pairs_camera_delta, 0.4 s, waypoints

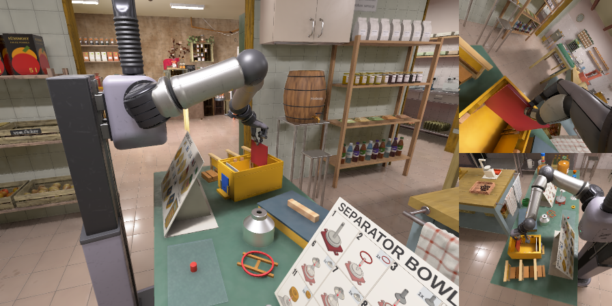R 128 -45 1032, 7 93 36, 91 -21 36, 0, tips 13 31 104, 14 46 106, 5 38 54, -9 36 48. Base. Camera 517, -1 -94 -34

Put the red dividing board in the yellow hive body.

position x=+1 y=+47 z=+17 rotation rx=-0.2 ry=-0.7 rz=-0.4 thumb thumb_x=+2 thumb_y=+8 thumb_z=-3 index index_x=+1 index_y=-8 index_z=-3 middle middle_x=+0 middle_y=+0 middle_z=+0 ring ring_x=+0 ring_y=+0 ring_z=+0 | base forward=+0 left=+0 turn_left=+0.0
